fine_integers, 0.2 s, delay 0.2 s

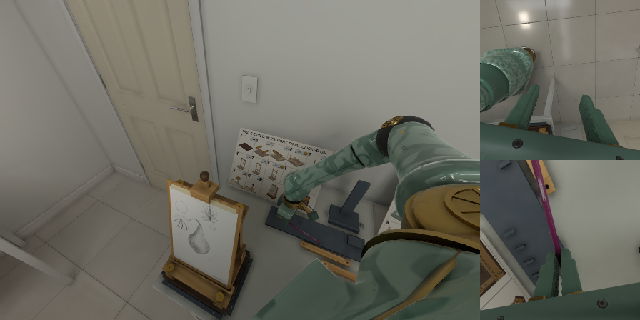R 320 -422 96, -1 0 -100, -29 96 1, 6. L 354 401 369, -1 0 -100, 98 18 -1, 54. Base. Head -35 42. Camera 97 -48 767, 61 -43 -67, -57 -82 0
32009,-42226,9583,4637,-30968,-65,618,35412,40124,36852,-20084,-24073,104,5420,0,0,0,-6100,7332

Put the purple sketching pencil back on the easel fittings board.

34867,-48320,5068,7921,-30322,-29,46,35428,40156,36833,-20082,-24070,106,5420,2,4,-2,-6090,7328
